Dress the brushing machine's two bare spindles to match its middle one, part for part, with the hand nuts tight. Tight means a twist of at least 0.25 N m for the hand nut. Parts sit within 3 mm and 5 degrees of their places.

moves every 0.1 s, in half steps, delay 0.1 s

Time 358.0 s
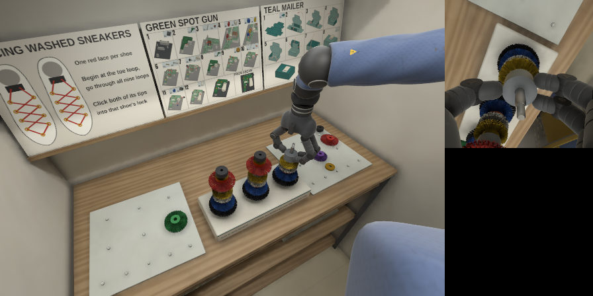C543 R554637388500600499575499434037t500469659i515528660m485529660e641524325

Rt500494502i500507501m500506501
Rt500497501
R501500503t500503500i500498500m500497500
R514492512t500505499i500497499m500496500
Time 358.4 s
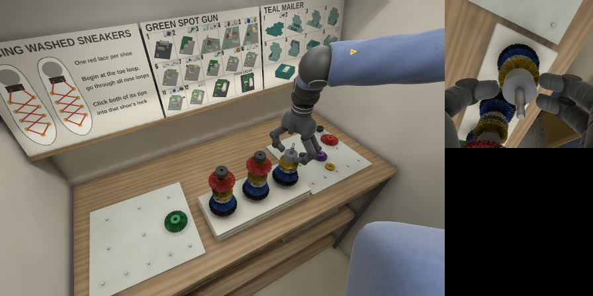C543 R554637388500600499575499434049t500463660i515534661m485534661e641524325

R530482524m500496499
R551482536t500503499i500498499m500498499
R569486544t500503499i500498499m500498499
R582498551t500500499i500499500m500499500
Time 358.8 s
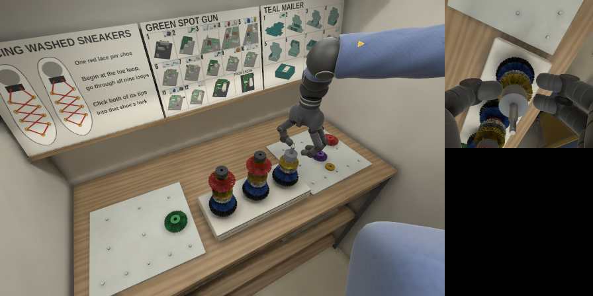C543 R563634395500600499575499434039t500468659i515530660m485530660e643524323

R581510555t500502499i500499499m500499499e525508493
R580522557t500500501i500499500m500500501
R578530558t500500501
R574540560m500500501
